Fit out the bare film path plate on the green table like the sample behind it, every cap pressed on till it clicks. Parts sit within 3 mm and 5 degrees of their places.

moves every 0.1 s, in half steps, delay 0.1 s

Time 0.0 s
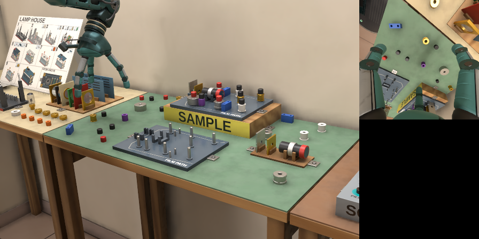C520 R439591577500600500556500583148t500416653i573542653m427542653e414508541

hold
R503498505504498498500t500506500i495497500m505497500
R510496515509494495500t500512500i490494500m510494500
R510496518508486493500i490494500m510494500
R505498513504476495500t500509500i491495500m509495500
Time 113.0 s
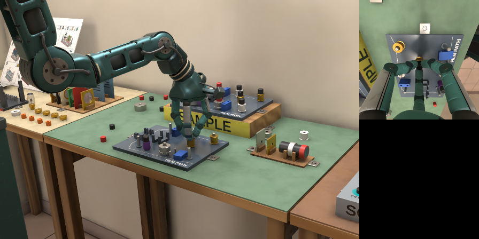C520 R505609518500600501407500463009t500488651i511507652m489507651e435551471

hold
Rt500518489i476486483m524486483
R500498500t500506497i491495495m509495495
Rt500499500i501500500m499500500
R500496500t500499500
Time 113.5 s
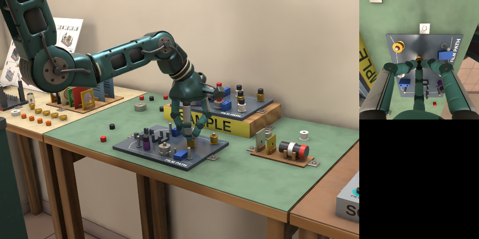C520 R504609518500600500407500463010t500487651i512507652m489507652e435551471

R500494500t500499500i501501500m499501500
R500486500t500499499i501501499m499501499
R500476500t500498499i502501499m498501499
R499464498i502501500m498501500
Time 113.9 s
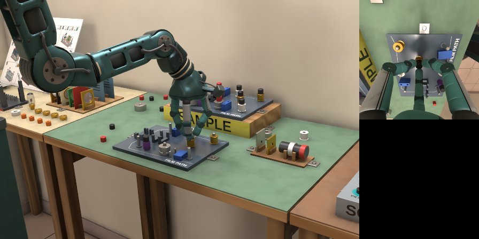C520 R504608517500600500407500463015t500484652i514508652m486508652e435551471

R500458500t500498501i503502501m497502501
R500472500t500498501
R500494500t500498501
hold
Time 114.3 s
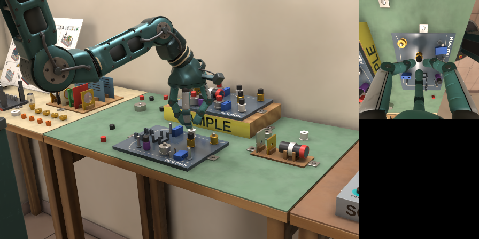C520 R504601517500600500407500463020t500482652i516509652m484509652e435551472

R500502500
hold
hold
B503500504
B510500516
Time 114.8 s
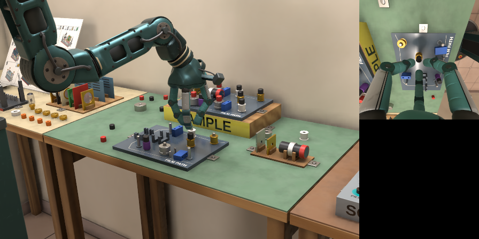C520 R504601517500600500407500463022t500481652i517510652m483510652e435551472

B520501534
R501502506 B530501552
B537502562
B542503568
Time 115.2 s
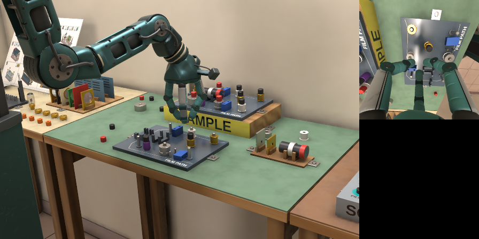C520 R501601531500600501411500455022t500481652i517510652m483510652e436551480

R498502505 B541503568
B538502561
B531502550
R499496494 B522501536
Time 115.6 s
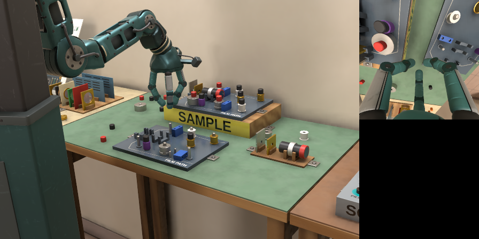C520 R489601563500600500421500439022t500481652i517510652m483510652e436551499

B511500518
R502498495
R502498492
R502498495
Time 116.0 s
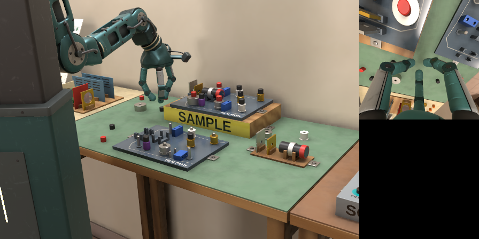C520 R483601573500600500425500433022t500481652i517510652m483510652e434551506

hold
hold
hold
hold
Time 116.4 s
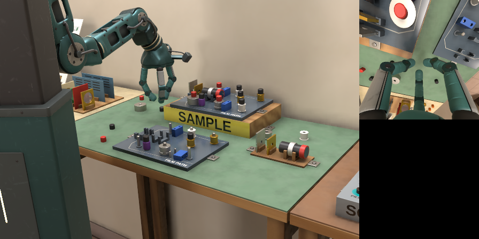C520 R484601572500600500425500434022t500481652i517510652m483510652e434551506

hold
R501492497500504500500
R504484495500508500500
R516482484500518500500
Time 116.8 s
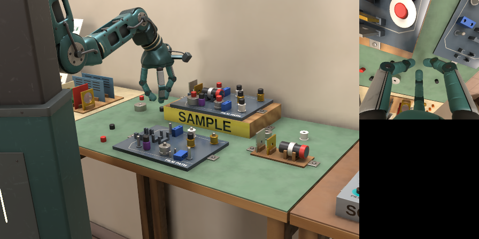C520 R484601572500600500425500434022t500481652i517510652m483510652e434551506

R533484468500526500500
R549486453500532500500
R560488443500536500500
R567492434500538500500
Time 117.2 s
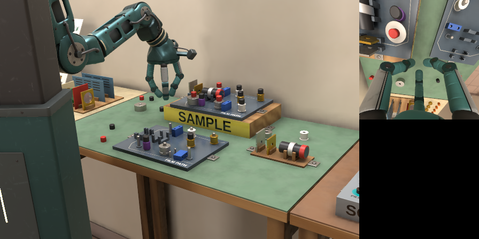C520 R490597567500600500415500448022t500481652i517510652m483510652e435551505

R569494431500538500500
R571496430497538499500
R573498429497538499500
R573502429499538498500
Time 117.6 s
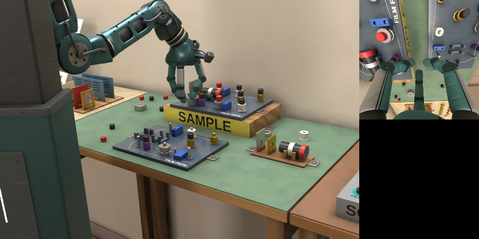C520 R504596552499600501404500473022t500481652i517510652m483510652e439551505

R575502428499538498500
R576502427497536499500
R575504425500536500500
R574506426500538500500
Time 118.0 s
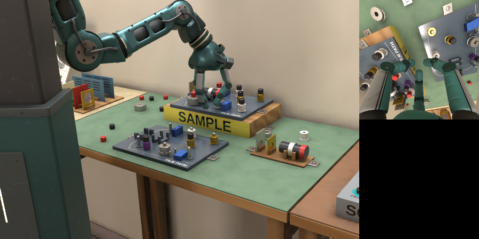C520 R520596537500600500400500500022t500481652i517510652m483510652e446549505

R575506428499538498500
R574506430497538499500
R569510431497538499500
R567512434499536498500
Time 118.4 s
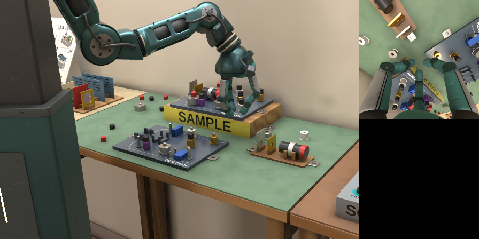C520 R536597522499600501404499528022t500481652i517510652m483510652e457546505

R562512439499534498500
R550512450499532498500
R540514460499528498500
R526514472499522498500
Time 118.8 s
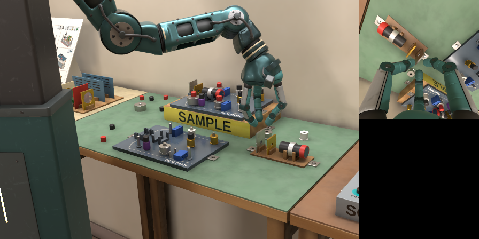C520 R549600509500600501414499551022t500481652i517510652m483510652e470540504

R516512484499516498500
R506512494500510500500
R502512499500506500500
R500508500
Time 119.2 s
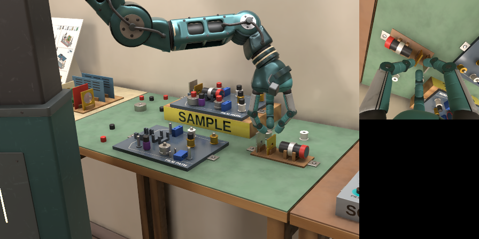C520 R553603505500600500421500562022t500481652i517510652m483510652e475537503

hold
R500502500
hold
hold
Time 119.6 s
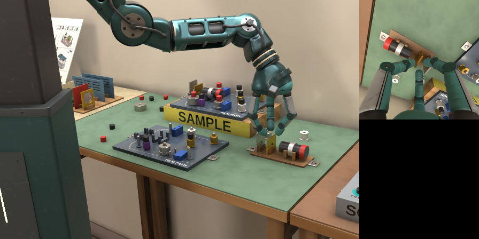C520 R553604505500600500422500563022t500481652i517510652m483510652e475536503

hold
R498506501t500504500i496498500m504498500
R499514503
R499520503t500504500i496497500m504498500
R501520502t500504500i495497500m504497500
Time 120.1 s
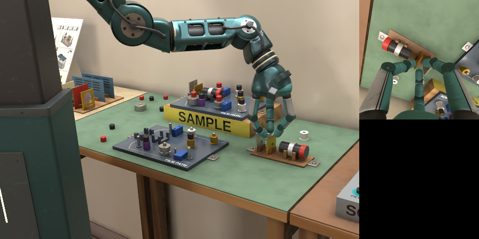C520 R553606505500600500422500562017t500484652i515508653m486508653e475536504

R498518501t500504500m504498500
R498514501t500504500i495497500m504497500
Ri495497500m505497500
Rt500499500i499500500m505497500
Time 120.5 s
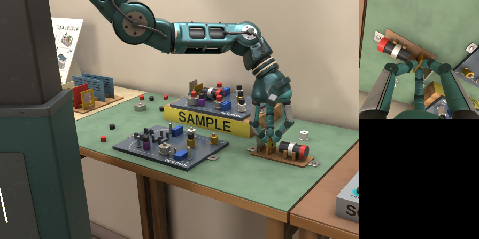C520 R553609506500600500422500562008t500487652i510506653m490506653e476536504

Rm505497500
Rt500503499i496497498m503498498
Rt500508497i491495495m507496495
Rt500511495i486492492m511494491
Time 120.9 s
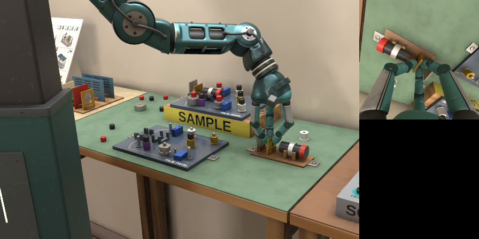C520 R553610506500600500422500562005t500486653i509505653m493504654e476536504

R500498500t500511494m512493491
R500486500t500511495m511493493
R500470500
R492448502
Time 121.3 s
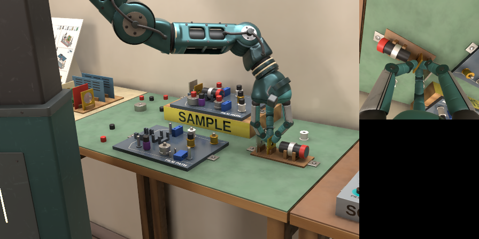C520 R553609506500600500422500562002t500488652i506504652m494504652e476536504

R479432507
R451430519497500499500
R424438532
R406454540499500498500
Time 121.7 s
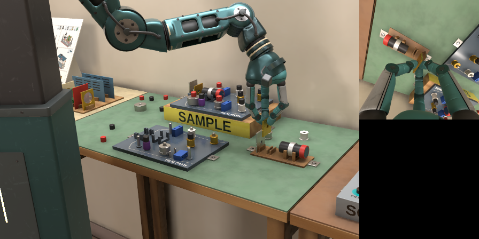C520 R548596507501600500422501562002t500488653i506504652m494504652e469540504

R399470544499500498500
R394486544497500499500
R392496545
R391504546500500500500
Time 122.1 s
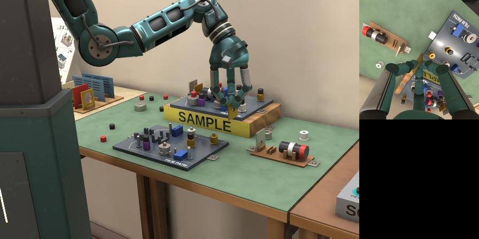C520 R528589516503600499422503562002t500488653i506504652m494504652e453548504

R392508545499500498500
R391514546
R393518546
R395522546498500501500
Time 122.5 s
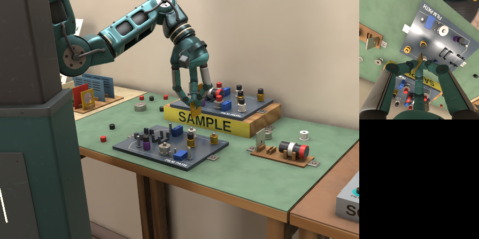C520 R505590525504600498422505562002t500488653i506504652m494504652e437551501

R400524543497500499500
R409528538
R421530534500500500500
R437530527500502500500
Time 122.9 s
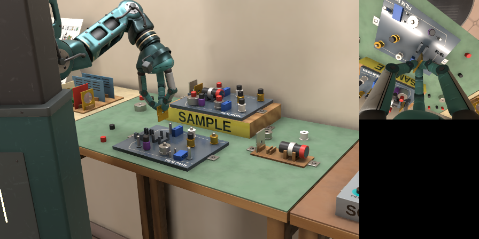C520 R484595534506600496422507562002t500488653i506504652m494504652e428552496

R456528519
R474526512500500500500
R489520506
R498512501
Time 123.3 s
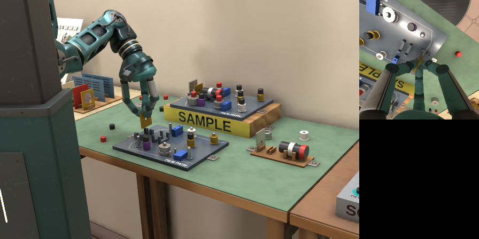C520 R474601538506600496422508563002t500488653i506504652m494504652e426552493

hold
hold
hold
R501502502499500503500
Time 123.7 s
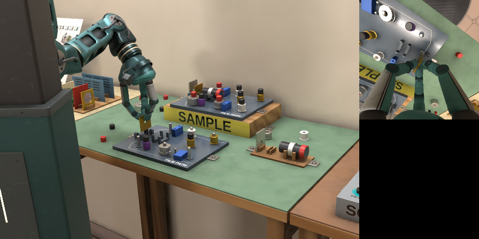C520 R474603538506600496422508562002t500488653i506504652m494504652e426552493

R503506501497498506500
R504510500497496506500
R503510501
R500512500
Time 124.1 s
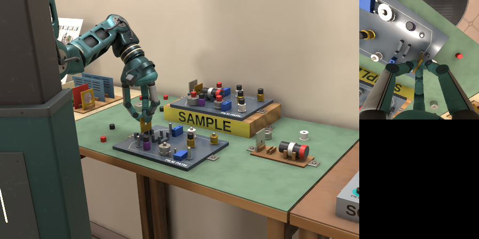C520 R474604538503600494421506561002t500488653i506504652m494504652e427552494

R499512498
R499512498
R500510500
R500512500
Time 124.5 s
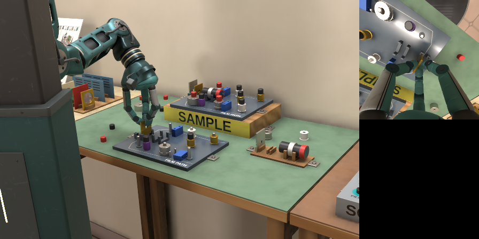C520 R474607538503600494421506561002t500488653i506504652m494504652e427552494

R500512500
R500510500
R500506500
hold
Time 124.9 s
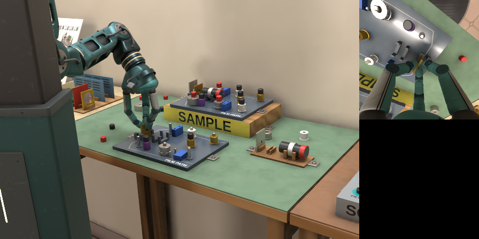C520 R474609538503600494421506561001t500488653i506504652m494504652e427552494

hold
R500500500t500506497i494496496m505497497
Rt500500501i499500500m501500500
R500498500t500499500i501500500m499500500
R500496500t500498500i501501500m499501500
R500486500t500498499i502501500m498501500
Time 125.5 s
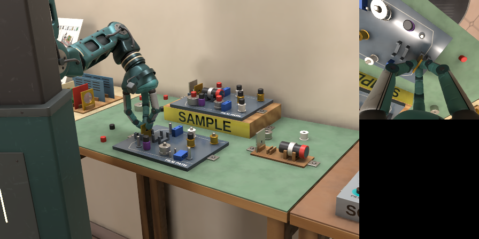C520 R474609538503600494421506561004t500486654i507504652m493504652e427552494

R498476505500496500500t500498499i502501499m498501499
R493474529501488502500t500492499i509505500m491505500
R487478555501478502500t500488500i514508500m486508500
R485484581502472504500t500491500
